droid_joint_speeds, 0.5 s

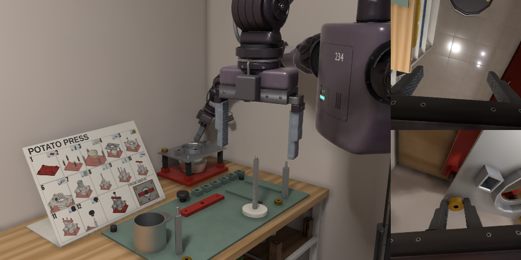R joints 33 86 -66 43 -36 27 81, 361 -803 125, 42 -14 -90, 32 95 0, 26. L joints 167 51 -144 123 -82 41 -165, 377 278 423, 0 0 -100, -78 62 0, 110. Torso joints 864. Base. Camera 530 888 615, -9 -96 -26, -100 10 -1

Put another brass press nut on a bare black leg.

[-0.17, 0.11, 0.09, 0.30, 0.11, -0.33, 0.65, 0.82, 0.00, 0.00, 0.00, 0.00, 0.00, 0.00, 0.00, 0.00, 0.000, 0.000, 0.000, 0.000]
